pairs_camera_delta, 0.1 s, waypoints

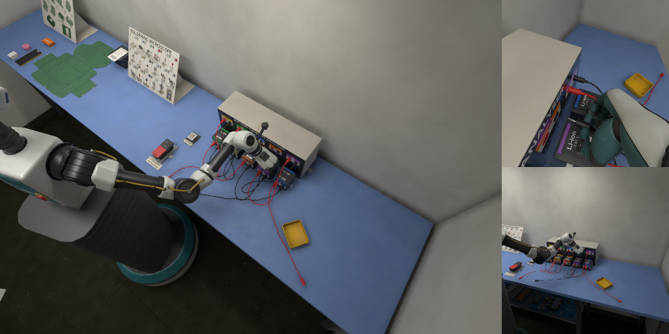R 98 -33 1252, 18 12 98, 74 63 -21, 1, tips 17 35 106, 19 56 108, 7 45 63, -10 43 55, -22 42 50. Base. Camera 1207, -3 -49 -87

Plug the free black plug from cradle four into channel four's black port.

position x=+3 y=-3 z=+5 rotation rx=+1.2 ry=-1.5 rz=-1.4 grip=-1 thumb thumb_x=+2 thumb_y=+15 thumb_z=-7 index index_x=+4 index_y=-16 index_z=-10 middle middle_x=+0 middle_y=+0 middle_z=+0 ring ring_x=+0 ring_y=+0 ring_z=+0 little little_x=+0 little_y=+0 little_z=+0 | base forward=+0 left=-1 turn_left=+0.1
